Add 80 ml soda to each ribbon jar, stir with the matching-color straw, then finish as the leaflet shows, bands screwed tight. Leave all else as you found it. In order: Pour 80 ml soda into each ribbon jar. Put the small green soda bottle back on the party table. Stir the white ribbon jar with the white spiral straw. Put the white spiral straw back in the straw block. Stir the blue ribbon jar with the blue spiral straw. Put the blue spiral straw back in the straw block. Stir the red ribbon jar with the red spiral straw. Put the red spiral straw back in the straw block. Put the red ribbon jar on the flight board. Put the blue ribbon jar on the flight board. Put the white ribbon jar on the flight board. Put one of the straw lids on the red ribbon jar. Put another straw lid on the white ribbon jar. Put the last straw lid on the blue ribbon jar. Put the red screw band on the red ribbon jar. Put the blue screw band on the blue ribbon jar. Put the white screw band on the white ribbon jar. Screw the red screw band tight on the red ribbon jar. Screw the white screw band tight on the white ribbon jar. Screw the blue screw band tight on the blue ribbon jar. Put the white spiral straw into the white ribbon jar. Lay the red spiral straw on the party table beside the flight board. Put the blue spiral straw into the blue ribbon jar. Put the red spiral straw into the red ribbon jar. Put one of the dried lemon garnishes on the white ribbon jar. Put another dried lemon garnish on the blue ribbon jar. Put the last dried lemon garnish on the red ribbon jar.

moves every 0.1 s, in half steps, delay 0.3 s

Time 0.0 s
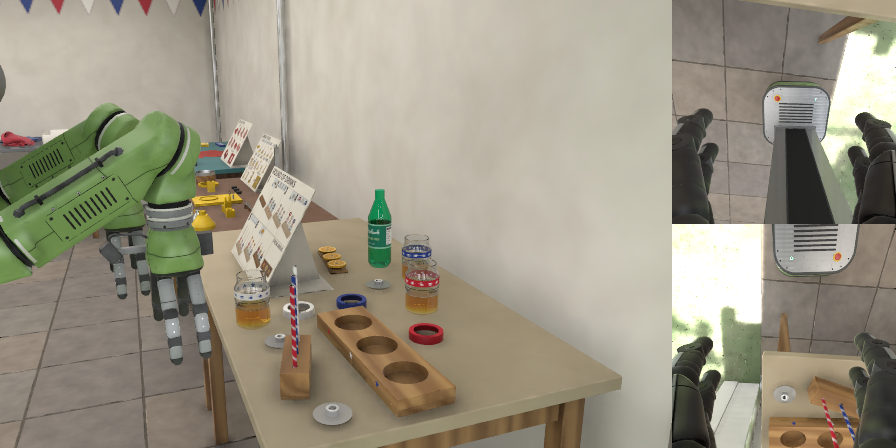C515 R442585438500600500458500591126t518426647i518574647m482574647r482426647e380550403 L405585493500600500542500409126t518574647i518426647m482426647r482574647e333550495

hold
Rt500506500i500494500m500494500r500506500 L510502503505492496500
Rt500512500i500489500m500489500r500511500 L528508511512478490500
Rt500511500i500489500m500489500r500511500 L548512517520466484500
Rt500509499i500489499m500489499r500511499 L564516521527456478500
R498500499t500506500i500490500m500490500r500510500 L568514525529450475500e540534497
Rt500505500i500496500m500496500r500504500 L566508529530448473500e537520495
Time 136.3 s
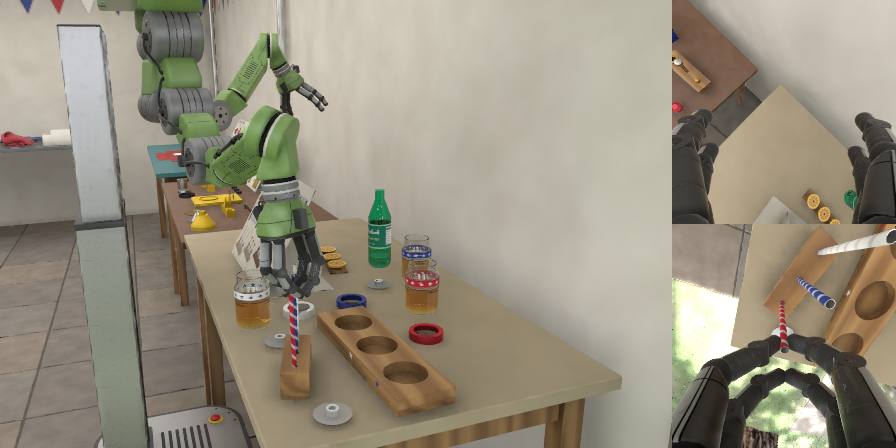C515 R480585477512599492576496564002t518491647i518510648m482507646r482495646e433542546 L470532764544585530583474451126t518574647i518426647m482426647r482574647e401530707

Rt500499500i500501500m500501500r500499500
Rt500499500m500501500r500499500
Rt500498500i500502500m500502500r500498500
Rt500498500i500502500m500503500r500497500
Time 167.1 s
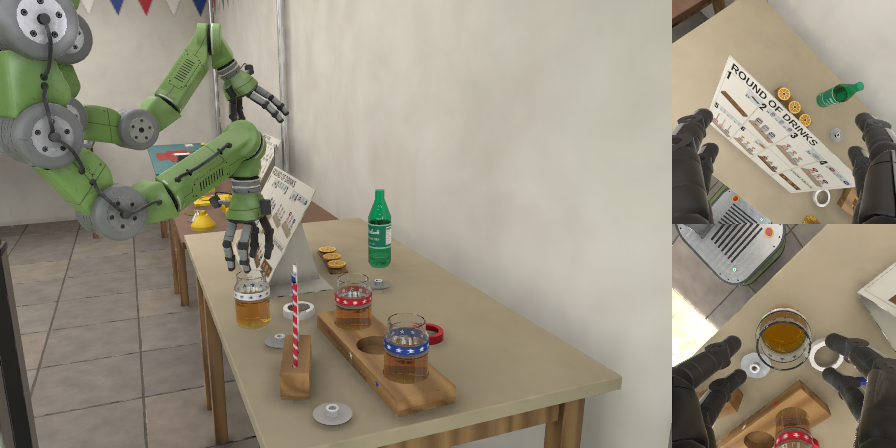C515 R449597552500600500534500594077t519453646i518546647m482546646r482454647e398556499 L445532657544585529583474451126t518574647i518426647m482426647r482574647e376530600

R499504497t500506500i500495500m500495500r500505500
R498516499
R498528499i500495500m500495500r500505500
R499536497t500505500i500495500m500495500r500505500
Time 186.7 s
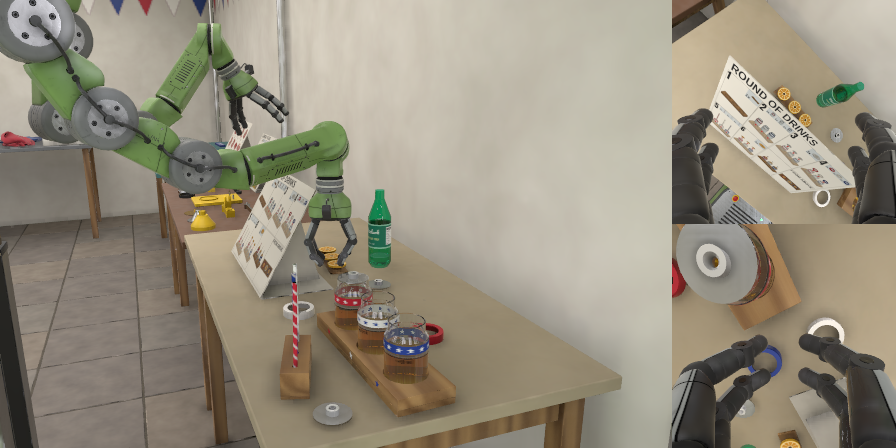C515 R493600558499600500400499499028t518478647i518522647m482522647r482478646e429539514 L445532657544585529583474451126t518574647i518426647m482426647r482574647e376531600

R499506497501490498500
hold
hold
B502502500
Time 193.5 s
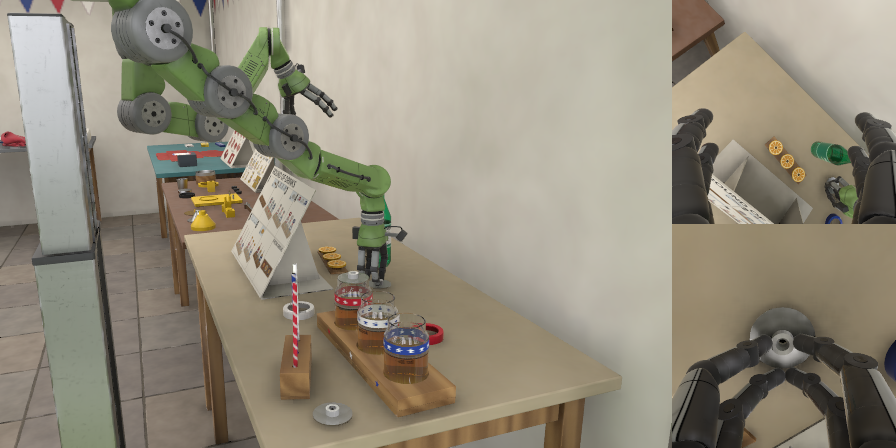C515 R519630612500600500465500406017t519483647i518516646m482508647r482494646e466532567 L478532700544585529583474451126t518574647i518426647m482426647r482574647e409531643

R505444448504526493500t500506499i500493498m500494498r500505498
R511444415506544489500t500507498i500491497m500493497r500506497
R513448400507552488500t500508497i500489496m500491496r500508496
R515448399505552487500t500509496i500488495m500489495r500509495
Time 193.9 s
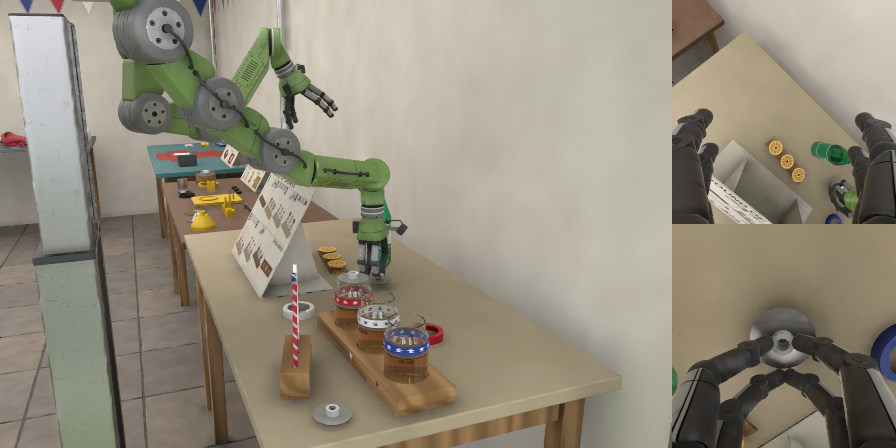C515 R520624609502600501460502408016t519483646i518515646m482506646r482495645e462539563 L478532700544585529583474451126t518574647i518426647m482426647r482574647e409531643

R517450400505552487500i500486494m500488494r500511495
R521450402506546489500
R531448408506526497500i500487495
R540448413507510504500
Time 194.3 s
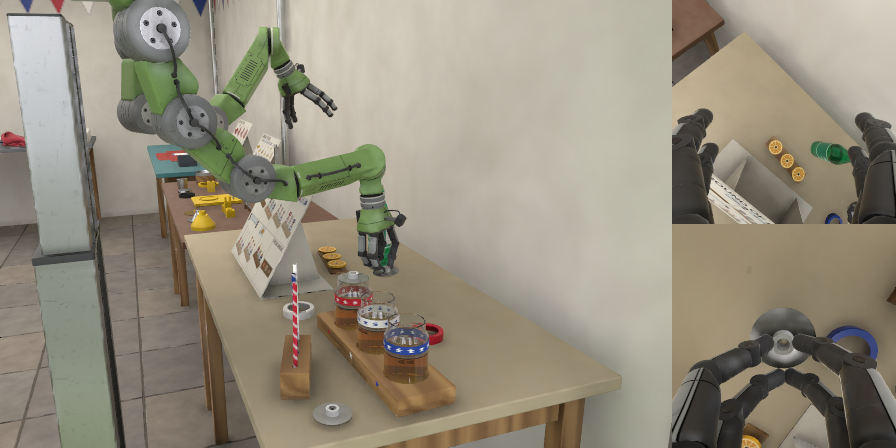C515 R523613588513599503430511429016t519484646i518515646m482506646r482495645e450551547 L478532700544585529583474451126t518574647i518426647m482426647r482574647e409531643

R527454408507518508500
R504462403504536509500
R487468398502554510500
R476468396499566511500
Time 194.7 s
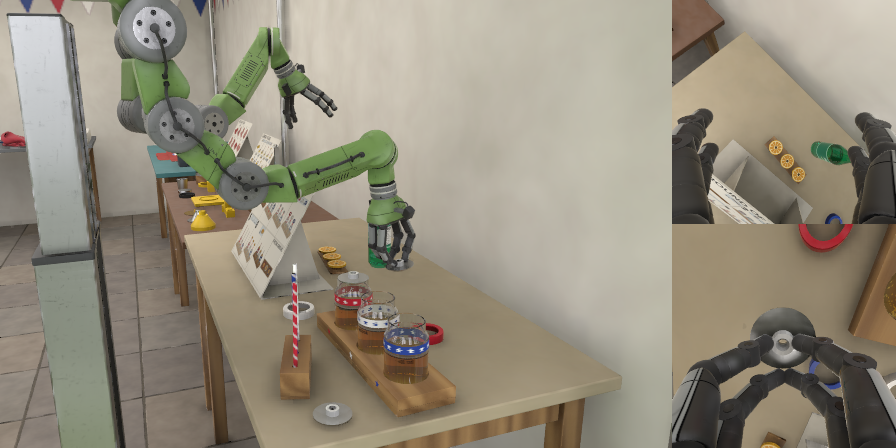C515 R530602568515599506418516444015t519484646i518515646m482506645r482494645e449552538 L478532700544585529583474451126t518574647i518426647m482426647r482574647e409531643

R470470395499570511500
R471472394499572511500
R472472395499572511500
R474472396499570511500
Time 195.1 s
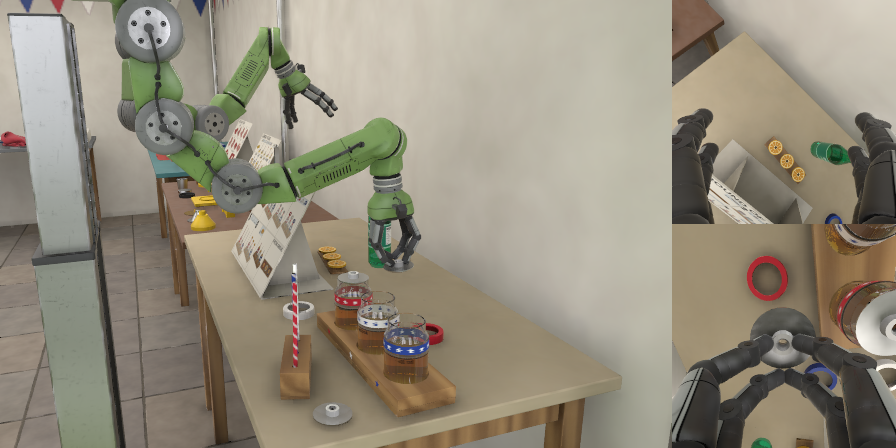C515 R527595546510599503402510483015t519484646i518515646m482506645r482494645e447552531 L478532700544585529583474451126t518574647i518426647m482426647r482574647e409531643

R475474398500568509500
R476480405500564509500
R483500439499542506500
R492518473498518504500
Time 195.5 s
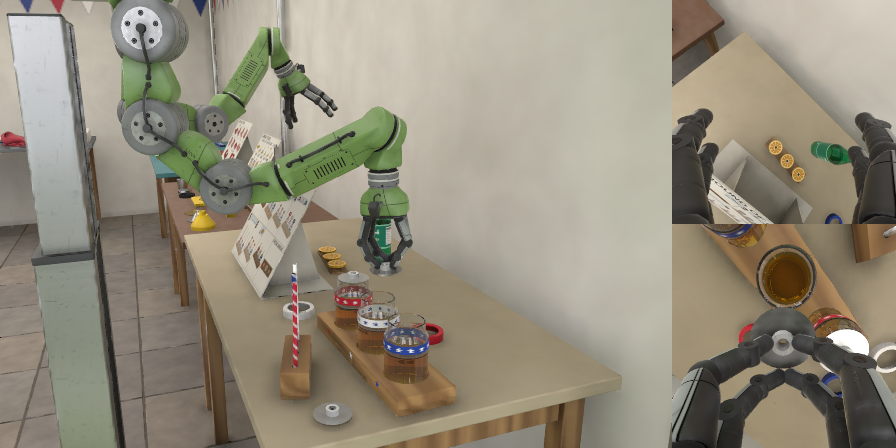C515 R521589524504600501406504534015t519484646i518515646m482506645r482494645e445551525 L478532700544585529583474451126t518574647i518426647m482426647r482574647e409531643

R497516494498506504500t500508497i500489496m500491496r500509496
Rt500505498i500494498m500495498r500505498
Rt500504499i500495499m500496499r500503499
R498498499
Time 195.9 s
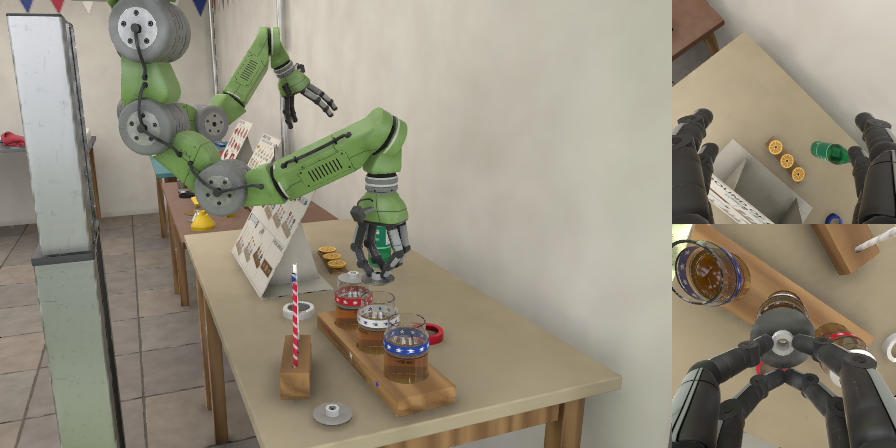C515 R518590513500600500418500557015t519484646i518515646m482506645r482494645e445551521 L478532700544585530583474451126t518574647i518426647m482426647r482574647e409531643

Ri500494498
R498506499
R498516499
R500526500
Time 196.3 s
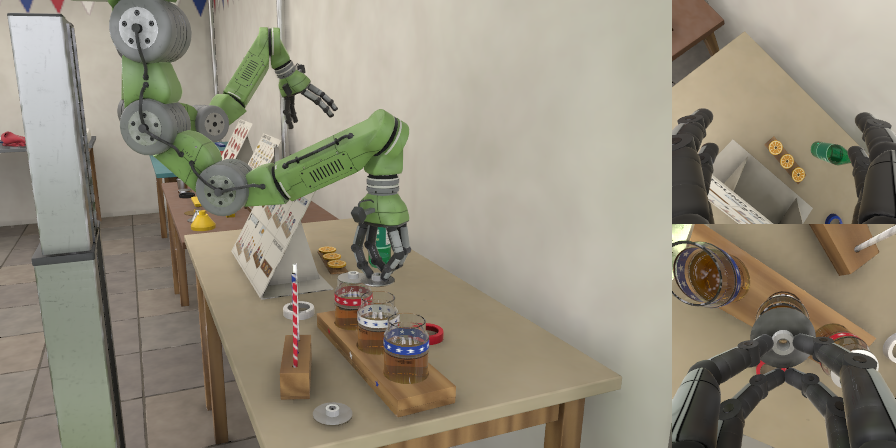C515 R518590513500600500418500558017t519483647i518516647m482507646r482494646e445551521 L478532700544585529583474451126t518574647i518426647m482426647r482574647e409531643

R500532500
R498526499
R498518499
R496512498
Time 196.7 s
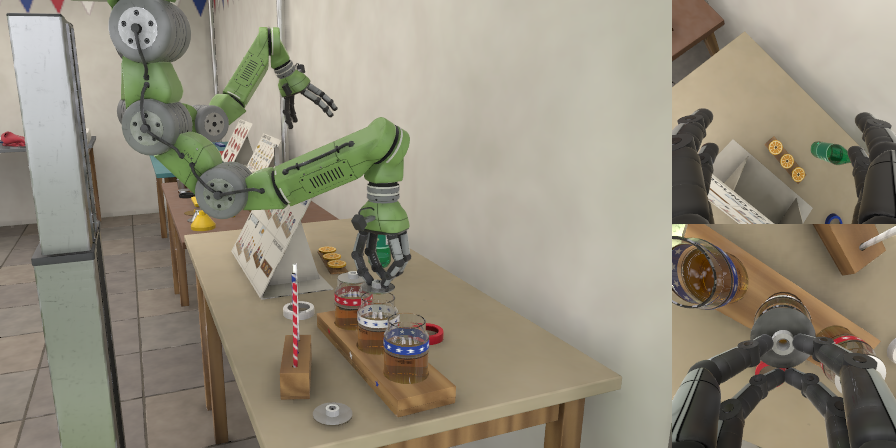C515 R518595513499600500418500558017t519483647i518516647m482506646r482494646e445552521 L478532700544585529583474451126t518574647i518426647m482426647r482574647e409531643

R498506499
hold
R497500501
hold
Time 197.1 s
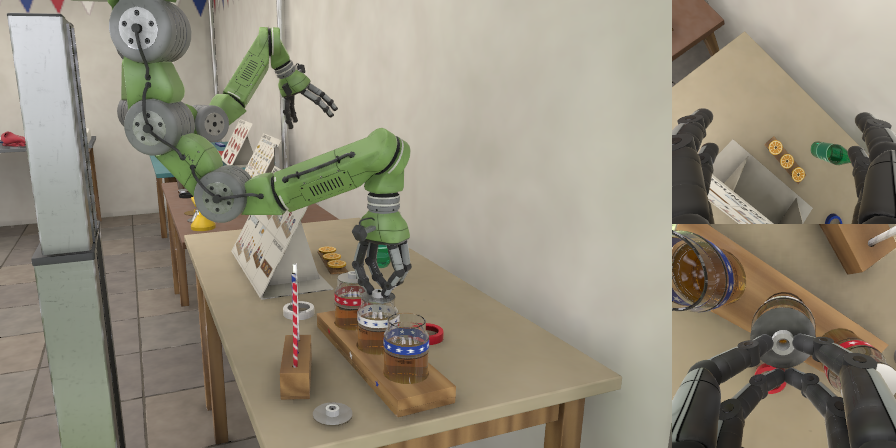C515 R518599513500600500418500558017t519483647i518516647m482506646r482494646e444554521 L478532700544585529583474451126t518574647i518426647m482426647r482574647e409531643

hold
Rt500503499i500495499m500497499r500503499
Rt500501500i500498500m500499500r500501500
Rt500499500i500501500m500501500r500499500
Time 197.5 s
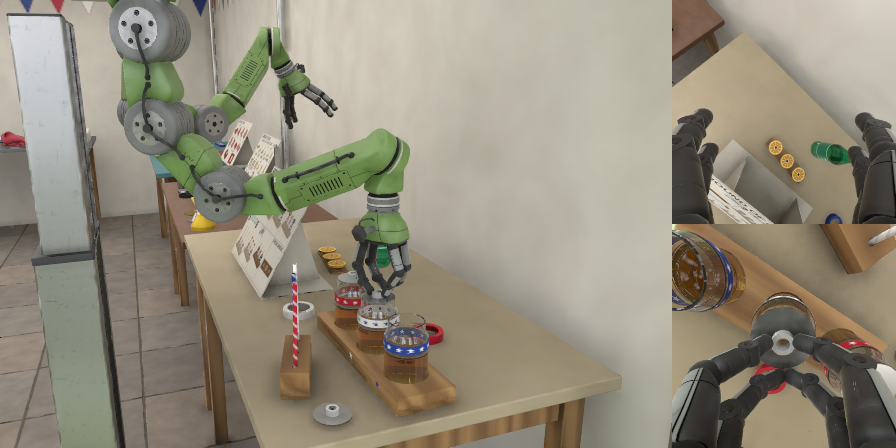C515 R518599513500600500418500558017t519483647i518516647m482506646r482494646e444554521 L478532700544585529583474451126t518574647i518426647m482426647r482574647e409531643

Rt500499500i500502500m500501500r500499500
Rt500498500i500502500m500502500r500498500
Rt500497500i500503500m500503500r500497500
Rt500494500i500506500m500508500r500492500
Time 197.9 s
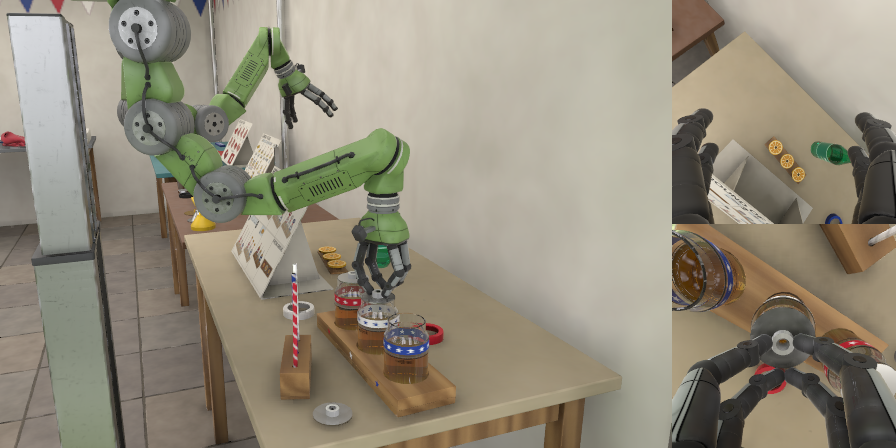C515 R518599513500600500418500558018t519482647i518516647m482507647r482493646e444554521 L478532700544585529583474451126t518574647i518426647m482426647r482574647e409531643

Rt500492500i500509500m500513500r500487500
Rt500492500i500509500
Rt500494500i500507500m500508500
Ri500505500
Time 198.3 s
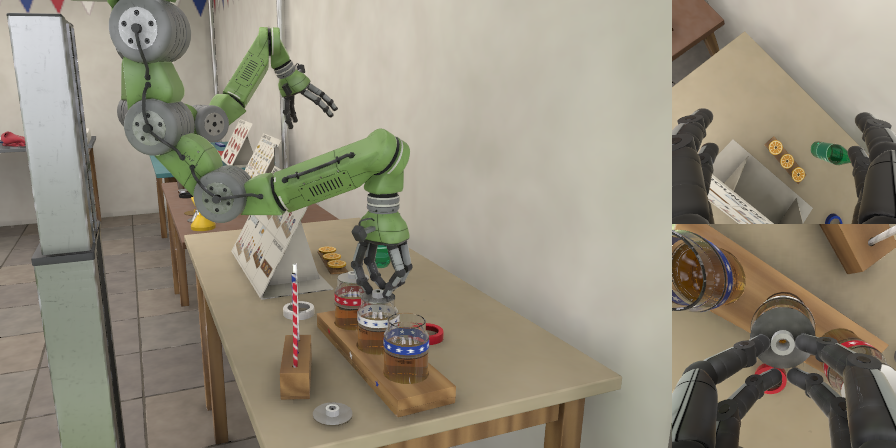C515 R518599513500600500418500558025t519479647i518520646m482512646r482488646e444554521 L478532700544585529583474451126t518574647i518426647m482426647r482574647e409531643

R498500499t500500499i500501500m500501500
R498494499t500505499i500494499m500494499r500505499
R498468499t500509498i500488497m500489496r500511497
R495444493t500510498i500486497m500487496r500513496
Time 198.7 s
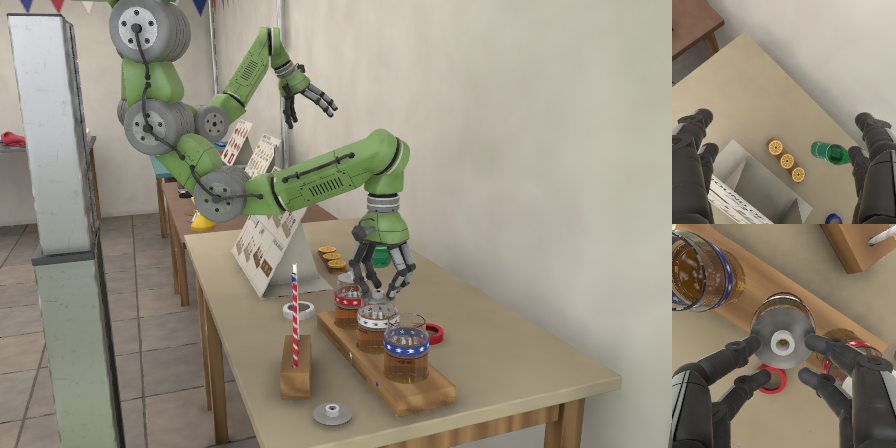C515 R518599513500600500418500558039t519472647i518527646m482522646r482479646e444554521 L478532700544585529583474451126t518574647i518426647m482426647r482574647e409531643

R481450460t500508498i500489497
R465470422t500496502i500505503m500509503r500491503
R454488400t500496503
R451496392t500496502i500508503
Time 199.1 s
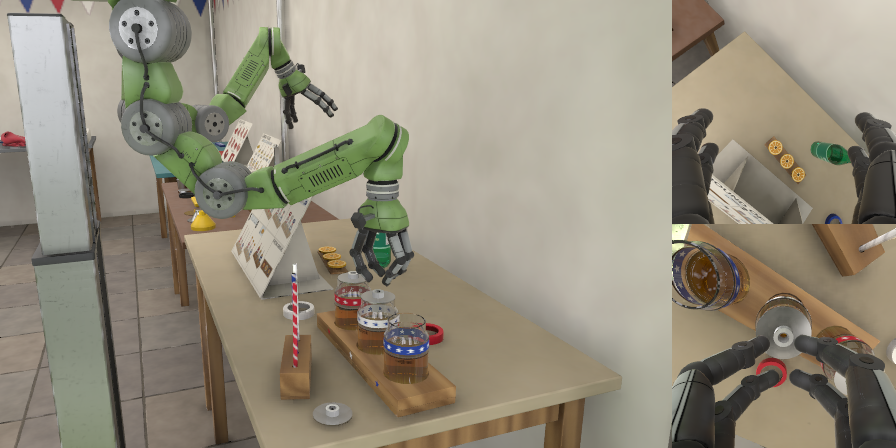C515 R518591511500600500418500558018t519481644i518516644m482511643r482489643e444552521 L478532700544585529583474451126t518574647i518426647m482426647r482574647e409531643

R450500389500500500500
R451504392
R455514401m500501500
R461526416
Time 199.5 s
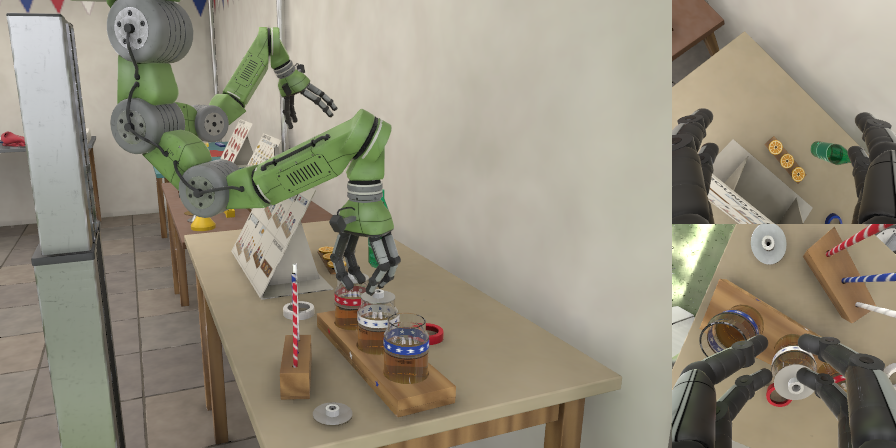C515 R508589490500600500418500558027t519478647i518521647m482520646r482479647e440550516 L478532700544585529583474451126t518574647i518426647m482426647r482574647e409531643

R470546434
R480566453
R487588473
R492602489
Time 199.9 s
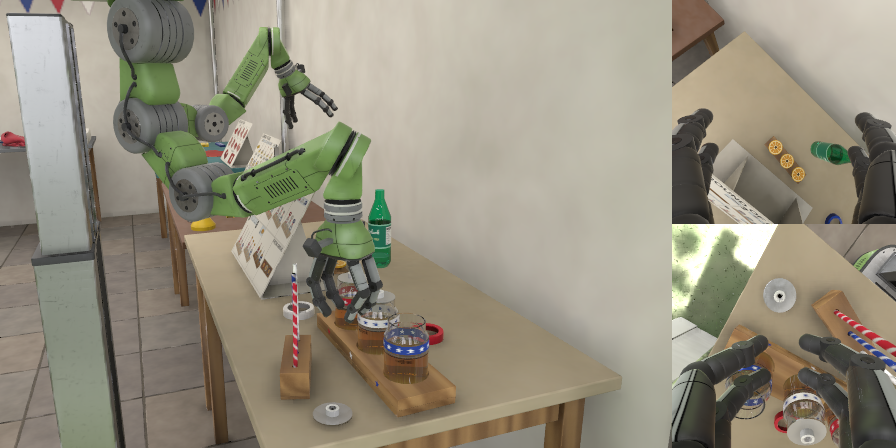C515 R499593470500600501418500558028t519478646i518522647m482522647r482479647e437551510 L478532700544585529583474451126t518574647i518426647m482426647r482574647e409531643

R496598498
R499582502
R499558502
R499534502
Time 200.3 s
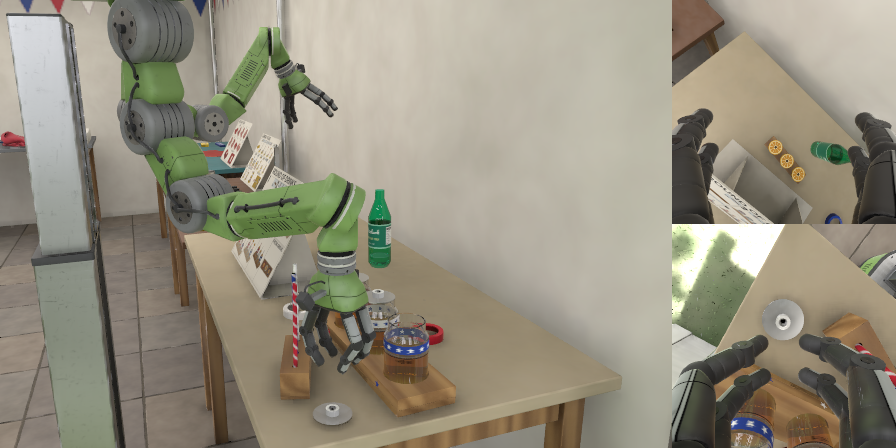C515 R497613465499600501418499558028t519478646i518522647m482522647r482479647e435556509 L478532700544585529583474451126t518574647i518426647m482426647r482574647e409531643

R499514502
R499504502
hold
hold
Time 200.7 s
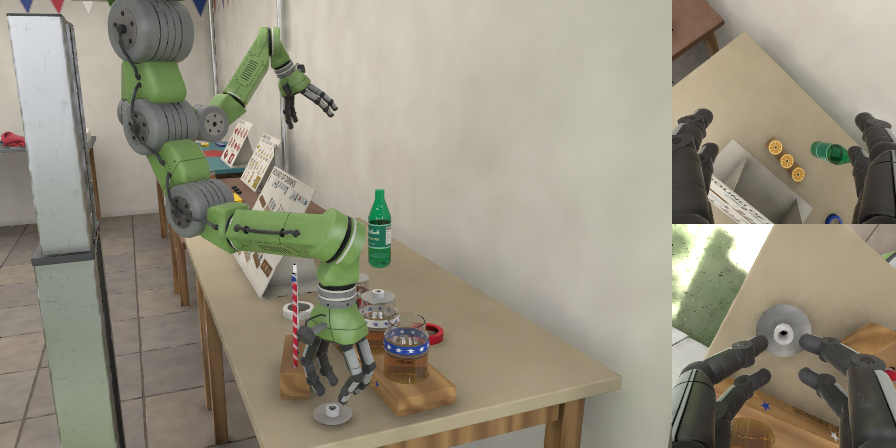C515 R497624465500600500418500558028t519478646i518522647m482522647r482479647e435558510 L478532700544585529583474451126t518574647i518426647m482426647r482574647e409531643

hold
hold
hold
R499498502
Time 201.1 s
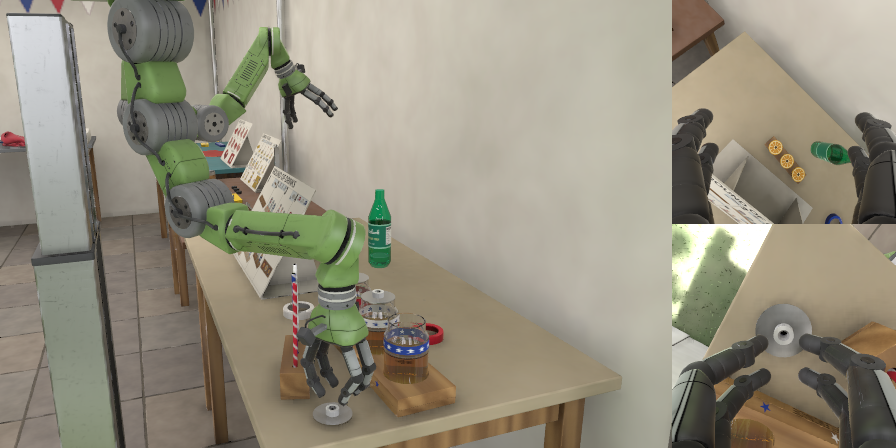C515 R497624465500600500418500558028t519478646i518522647m482522647r482479647e434558510 L478532700544585530583474451126t518574647i518426647m482426647r482574647e409531643

hold
hold
hold
R498512499t500505500i500495500m500495500r500505500
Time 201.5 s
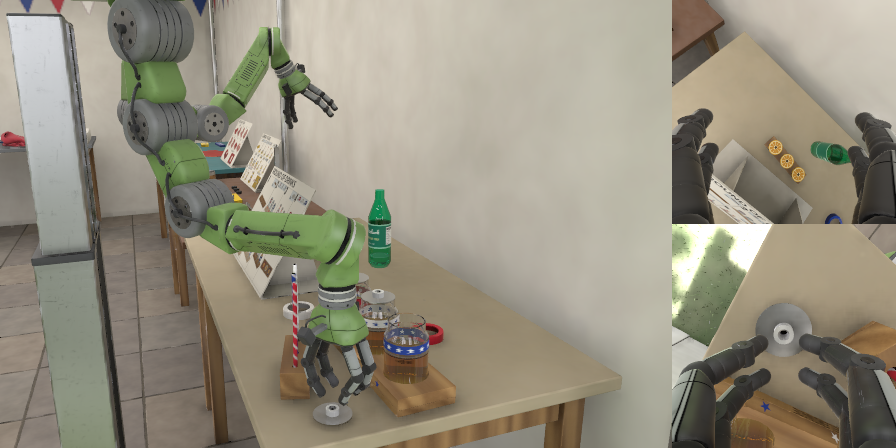C515 R497624465500600500418500558028t519478646i518522647m482522647r482479647e434558510 L478532700544585530583474451126t518574647i518426647m482426647r482574647e409531643

R498524499
R497528501i500495500m500495500r500506500
R497522501t500505500i500495500m500495500r500506500
R497512501i500495500m500495500r500506500
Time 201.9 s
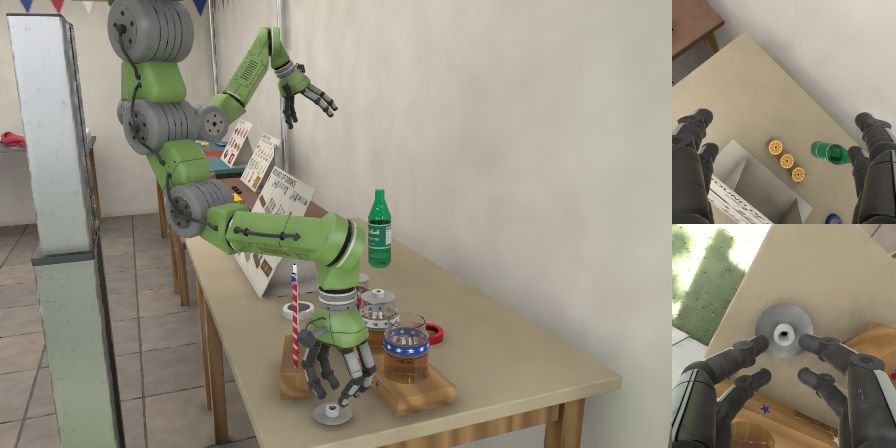C515 R497626465500600500418500558023t519481646i518520647m482520647r482480647e434558510 L478532700544585529583474451126t518574647i518426647m482426647r482574647e409531643

Rt500499500i500499500m500495500r500506500
Rt500499500m500495500r500506500
R498502499m500495500r500506499
Rm500495500r500506500
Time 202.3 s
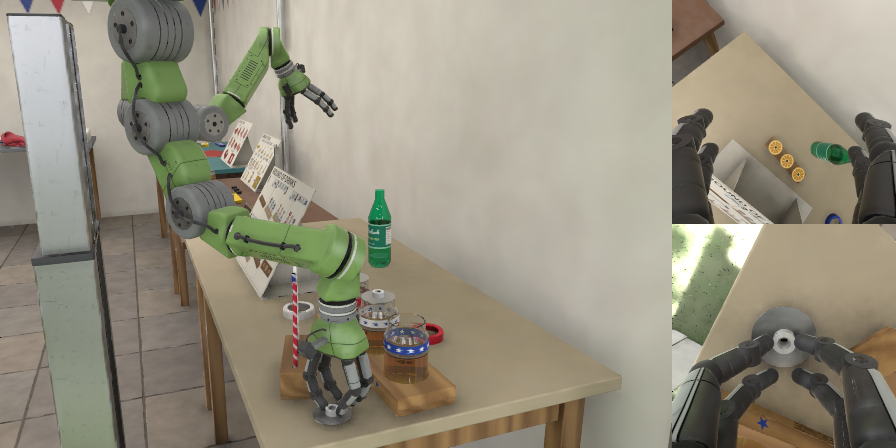C515 R497630465500600500418500558018t519484647i518517647m482514647r482487647e435559510 L478532700544585530583474451126t518574647i518426647m482426647r482574647e409531643

Rm500495500
Rm500495500r500503500
Rt500505498i500494498m500495497r500504497
Rt500508497i500489496m500491495r500509495
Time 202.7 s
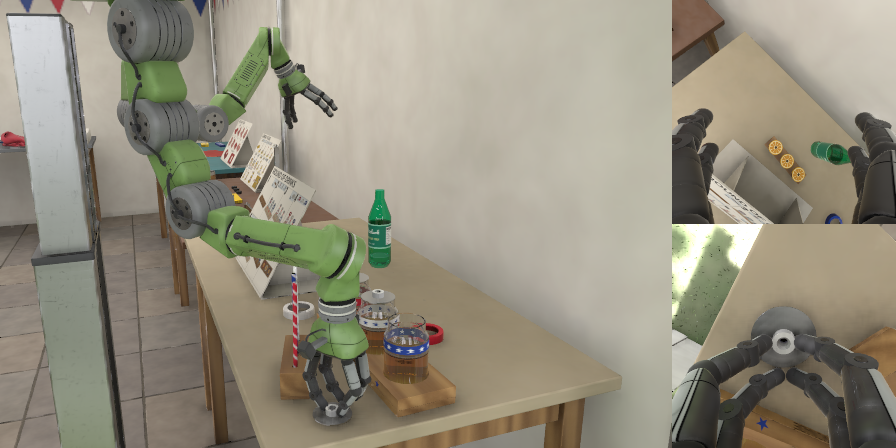C515 R497630465500600500418500558019t519482647i518517647m482509647r482494647e435559510 L478532700544585529583474451126t518574647i518426647m482426647r482574647e409531643

Rt500511496i500485494m500488493r500513493
R498496499i500486495
R498470499501498498500t500509497
R498438499
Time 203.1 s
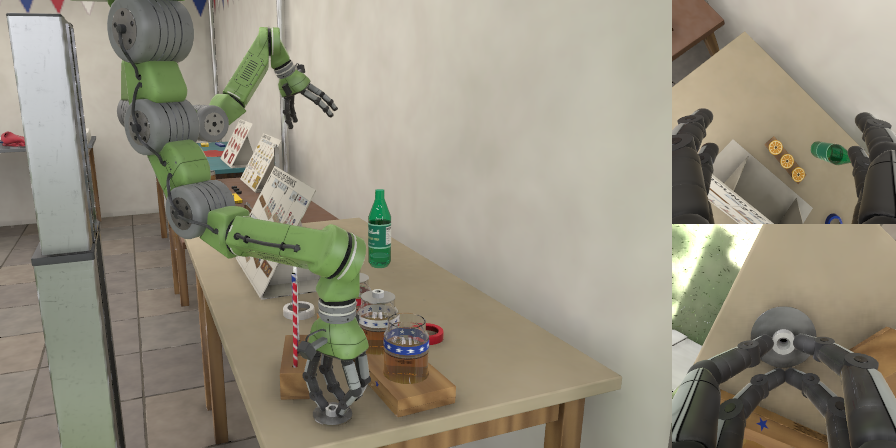C515 R497630465500600500418500558016t519484646i518516646m482507646r482495646e435559510 L478532700544585529583474451126t518574647i518426647m482426647r482574647e409531643

R497410501500496500500
R499392502499494502500
R501386503501492503500
R506390506502492501500
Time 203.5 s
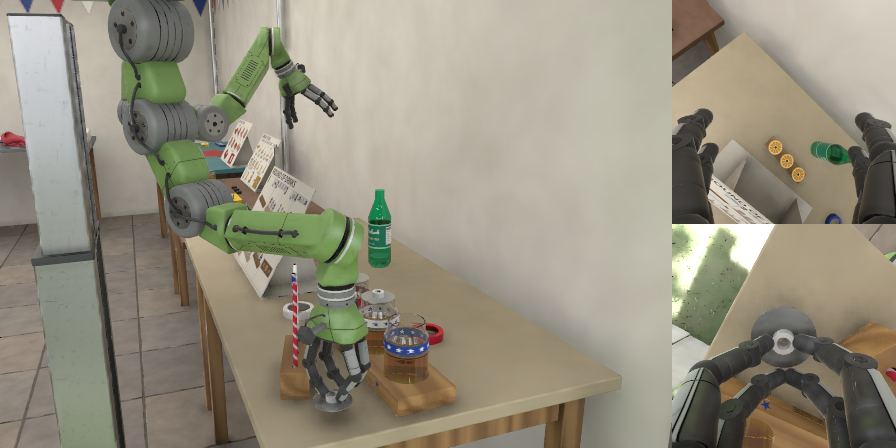C515 R497621465501600500418501557016t519484646i518516646m482506646r482495646e434558510 L478532699544585530583474451126t518574647i518426647m482426647r482574647e409531643

R518404514502492501500
R532422524502492501500
R549442535502492501500
R564460546502492501500
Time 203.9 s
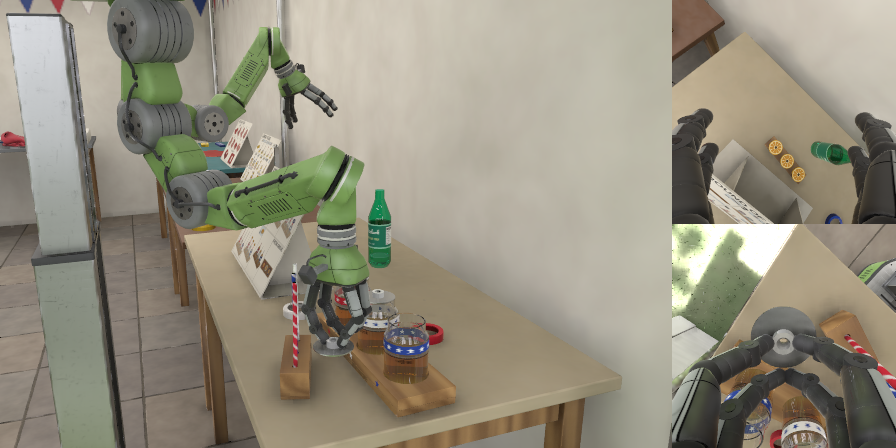C515 R498598466501600499415501552016t519484647i518516646m482506646r482495646e435554509 L478532700544585530583474451126t518574647i518426647m482426647r482574647e409531643

R577478555500492500500
R587490562500492500500
R585496561500486500500
R573500555501480498500
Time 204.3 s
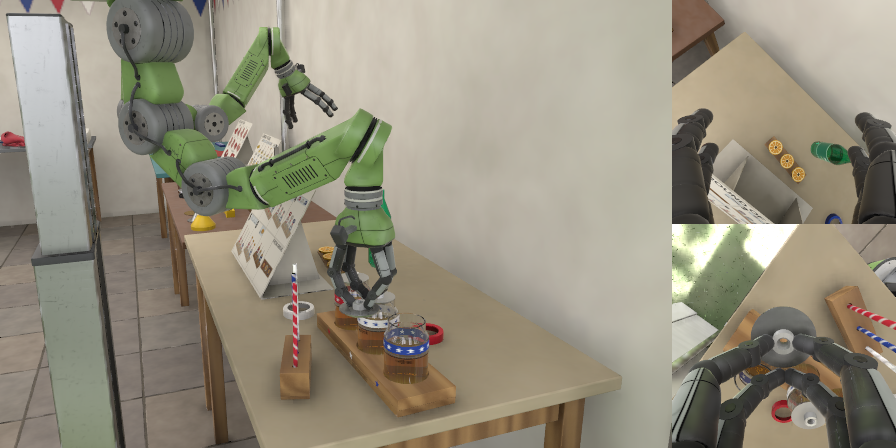C515 R510587474500600500412500547016t519484647i518516646m482506646r482495646e443548508 L478532700544585530583474451126t518574647i518426647m482426647r482574647e409531643

R541514533501484498500
R510524510501492498500
R496518500501496498500
hold
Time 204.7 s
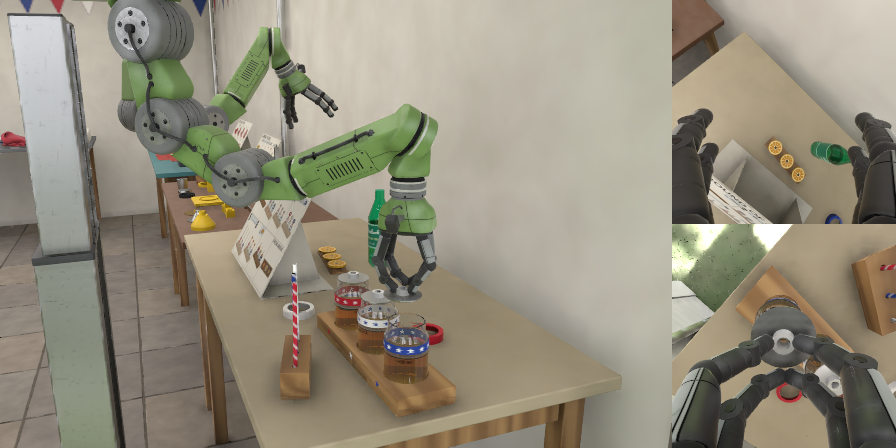C515 R527587486500600500407500537016t519484647i518516646m482506646r482495646e456544510 L478532700544585530583474451126t518574647i518426647m482426647r482574647e409531643

hold
hold
R500508500
R500516500
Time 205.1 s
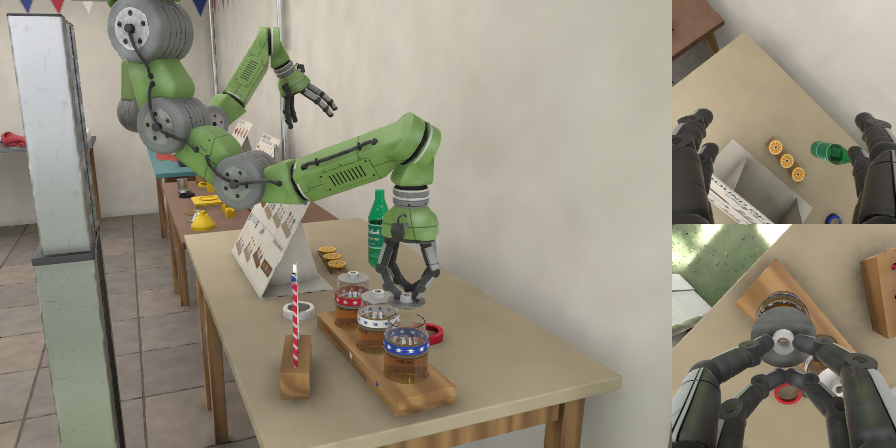C515 R528590487500600500406500534016t519484647i518516646m482506646r482495646e456545510 L478532700544585530583474451126t518574647i518426647m482426647r482574647e409531643

R498526499
R496530498
R496526500
R497518501
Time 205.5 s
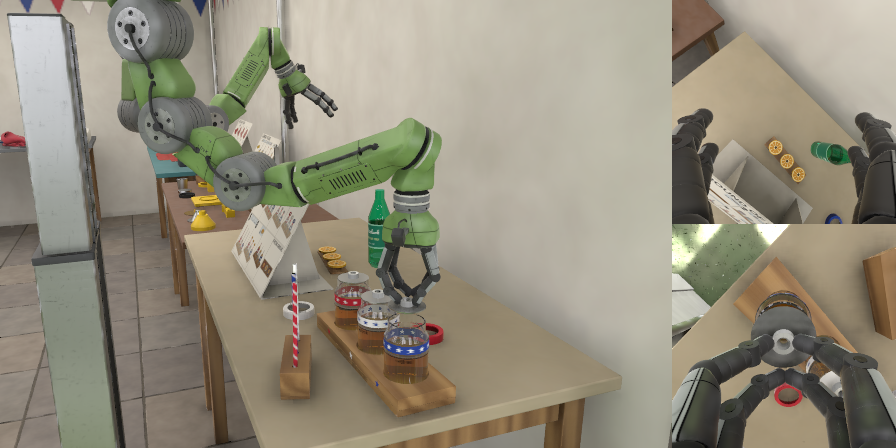C515 R528593487500600500406500534016t519484647i518516646m482506646r482495646e456546510 L478532700544585529583474451126t518574647i518426647m482426647r482574647e409531643

R498510499
R497506501
R497502501
hold
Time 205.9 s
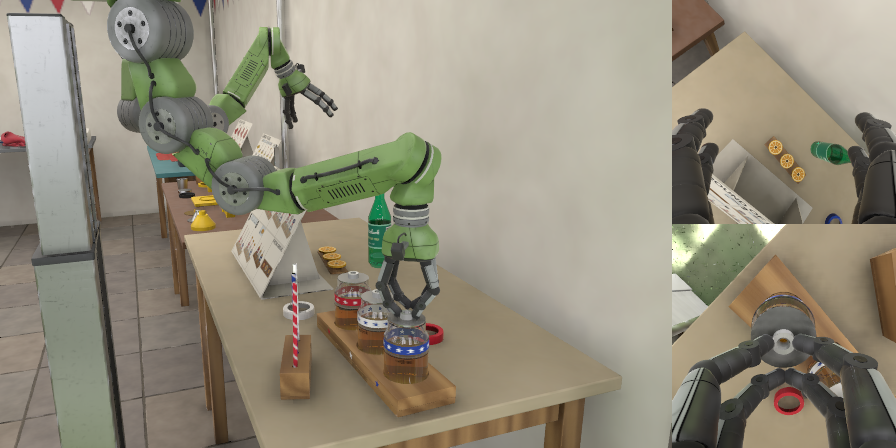C515 R528598487500600500406500534016t519484647i518516646m482506646r482495646e456548510 L478532700544585530583474451126t518574647i518426647m482426647r482574647e409531643

hold
Rt500505499i500493498m500494498r500506498
Rt500501500i500499500m500499500r500501500
Rt500499500i500501500m500501500r500499500
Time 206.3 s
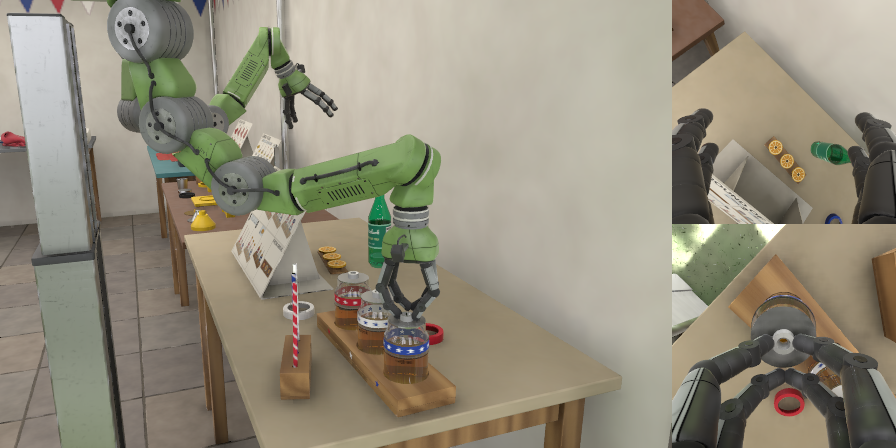C515 R528599487500600500406500534016t519484646i518516646m482506646r482495646e455548511 L478532700544585529583474451126t518574647i518426647m482426647r482574647e409531643

Rt500498500i500502500m500502500r500498500
Rt500497499m500502499r500498499
Rt500497500i500503500m500503500r500497500
Rt500492500i500508500m500512500r500489500
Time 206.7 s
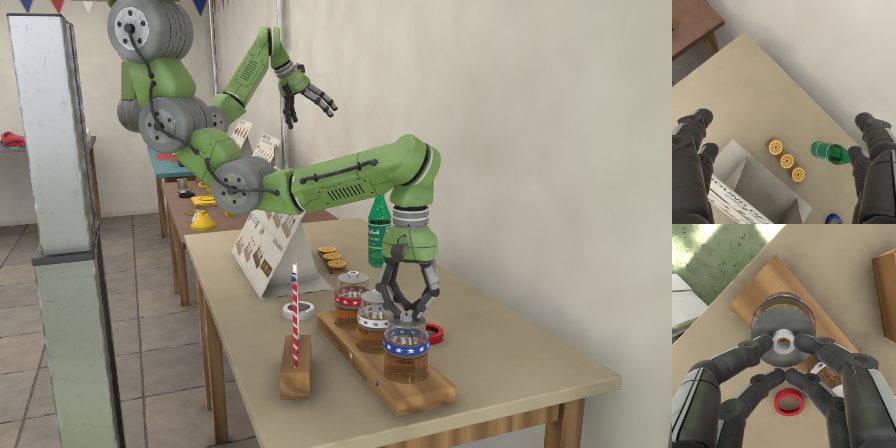C515 R528599487500600500406500534018t519483647i518517647m482508646r482494647e455548511 L478532700544585529583474451126t518574647i518426647m482426647r482574647e409531643

Ri500510500m500512500r500486500
Rt500493500i500510500m500510500r500488500
Ri500507500
Rt500501501i500501501
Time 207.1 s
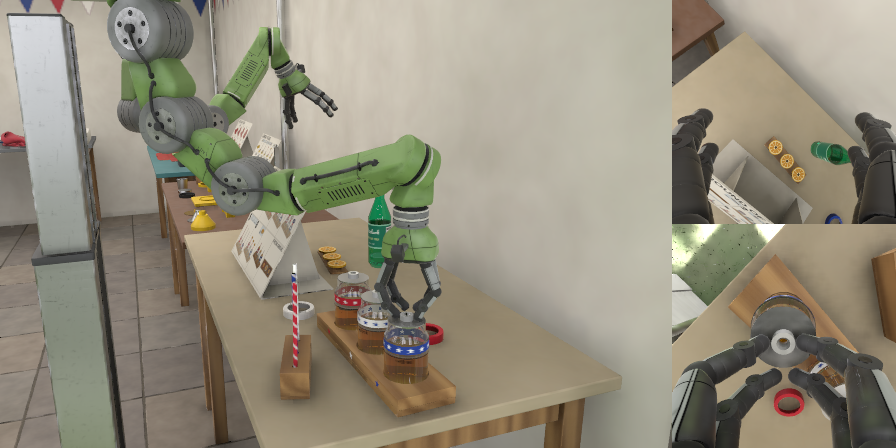C515 R528599487500600500406500534027t519478646i518521646m482514646r482488646e455548511 L478532700544585530583474451126t518574647i518426647m482426647r482574647e409531643

Rt500502500i500498500m500498500r500502500
R498488499t500506499i500492499m500493498r500508498
R497472501t500509497i500486496m500488496r500513496
R498468499t500509497i500486496m500489496r500512496
